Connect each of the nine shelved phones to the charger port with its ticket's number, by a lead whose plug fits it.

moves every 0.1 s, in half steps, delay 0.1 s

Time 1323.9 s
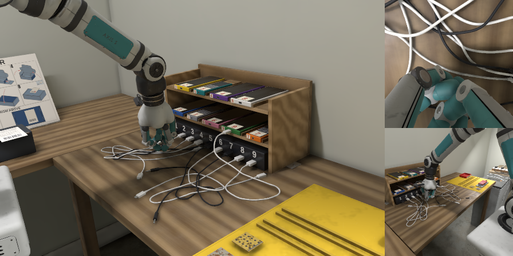C520 R468606504501598517596503473004t500494642i479507591m506508647r515501615l511491616e406488436

R498514508501478494500
R498516503500486496500
R500514500
R500512496
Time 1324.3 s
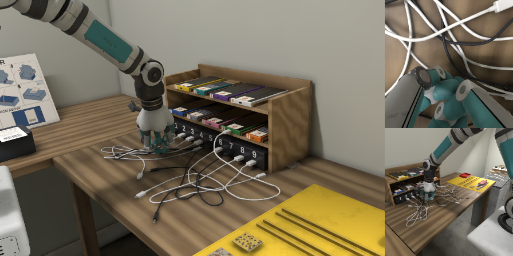C520 R468609506503598518599500487004t500494642i479507591m506508647r515501615l511491616e406488437

R501508487501504498500
R503502479501506498500t500501500
R503498470500510500500
R503498465500514500500
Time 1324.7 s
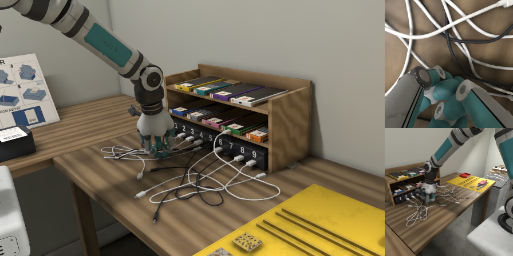C520 R469611504504598518599499484005t500494643i479507591m506508647r515501615l511491616e406488436

R501498466500516500500t500501500l506514484
R497498469500520500500t500500501
R491498472500526500500
R484498475500532500500
